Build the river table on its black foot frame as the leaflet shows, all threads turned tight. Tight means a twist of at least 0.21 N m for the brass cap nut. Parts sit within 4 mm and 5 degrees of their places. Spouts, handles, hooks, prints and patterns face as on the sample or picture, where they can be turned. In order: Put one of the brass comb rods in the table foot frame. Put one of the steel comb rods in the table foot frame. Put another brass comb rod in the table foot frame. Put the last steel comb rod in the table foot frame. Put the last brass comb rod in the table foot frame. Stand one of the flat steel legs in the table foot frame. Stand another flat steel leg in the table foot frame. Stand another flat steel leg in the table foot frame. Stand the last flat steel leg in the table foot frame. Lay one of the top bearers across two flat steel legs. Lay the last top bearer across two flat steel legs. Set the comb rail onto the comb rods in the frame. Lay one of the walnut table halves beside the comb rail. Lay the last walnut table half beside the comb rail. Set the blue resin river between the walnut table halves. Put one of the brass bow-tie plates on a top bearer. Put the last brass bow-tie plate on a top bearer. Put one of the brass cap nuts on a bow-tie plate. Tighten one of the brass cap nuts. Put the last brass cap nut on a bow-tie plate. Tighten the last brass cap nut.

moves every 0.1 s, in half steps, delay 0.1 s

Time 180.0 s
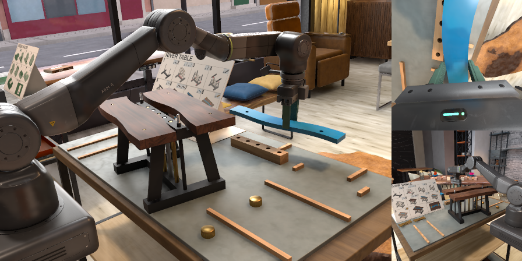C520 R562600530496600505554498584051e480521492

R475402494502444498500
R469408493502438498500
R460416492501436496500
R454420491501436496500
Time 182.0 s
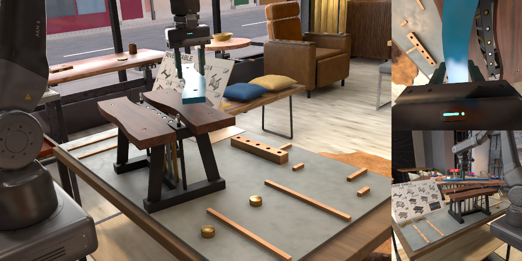C520 R489557515500600501405500469051e421460464

R407514478498464498500
R422516482498478500500
R446518488498488502500
R466520491
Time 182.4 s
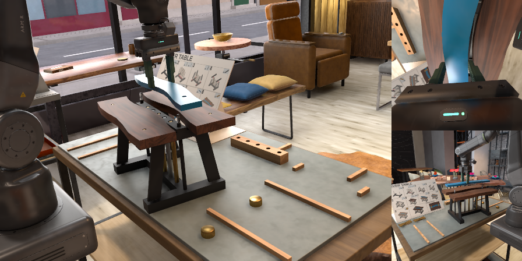C520 R468562511501600501419501441051e409456456

R483516495500498500500
R494510499
R500504498
R500502498
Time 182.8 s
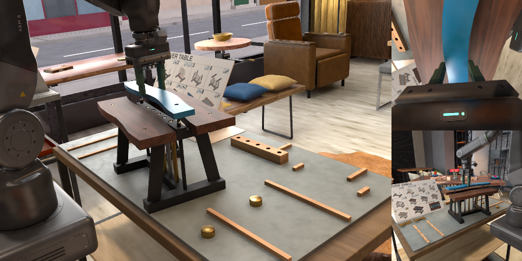C520 R464565510500600501420501440051e408456456

R500500498
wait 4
R500498498
hold
hold
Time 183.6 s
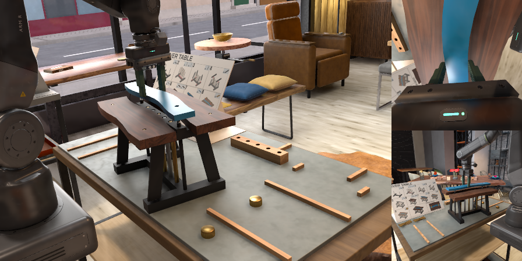C520 R465566510500600501420501440051e409456456

hold
R500500498498500500500
R500502498
R500506500
R500508498
R500508498
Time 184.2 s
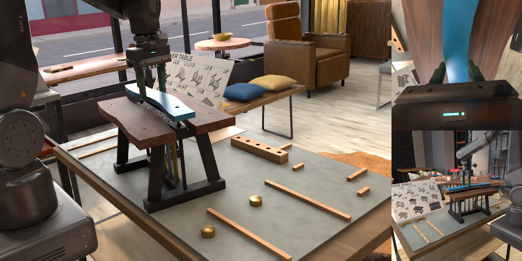C520 R465567510500600500420500440051e409457457

R500508498500500498500
R500508498501500494500
R498508498505500491500
R498506498505500491500
